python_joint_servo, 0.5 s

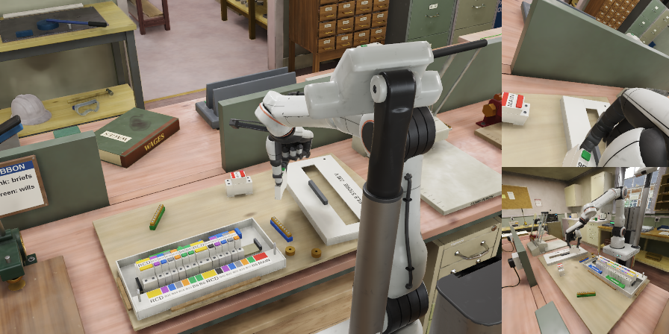R joints -2 0 114 -51 52 55, 604 -56 177, 1 0 -100, 73 -69 0, 21, tips 21 36 177, 22 97 178, 9 61 92, -14 58 82, -31 58 74. Torso joints 424. Base. Camera -524 566 1009, 77 -36 -53, -44 -90 -3
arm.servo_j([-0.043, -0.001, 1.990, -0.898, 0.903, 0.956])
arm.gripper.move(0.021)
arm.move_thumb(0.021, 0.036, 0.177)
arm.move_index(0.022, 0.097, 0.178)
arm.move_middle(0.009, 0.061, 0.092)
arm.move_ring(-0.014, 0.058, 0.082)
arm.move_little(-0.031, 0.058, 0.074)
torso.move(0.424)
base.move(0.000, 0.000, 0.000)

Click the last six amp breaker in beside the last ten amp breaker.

arm.servo_j([-0.233, 0.132, 1.814, -1.128, 1.523, 1.369])
arm.gripper.move(0.007)
arm.move_thumb(0.023, 0.051, 0.173)
arm.move_index(0.024, 0.082, 0.175)
arm.move_middle(0.009, 0.064, 0.089)
arm.move_ring(-0.014, 0.061, 0.079)
arm.move_little(-0.031, 0.059, 0.073)
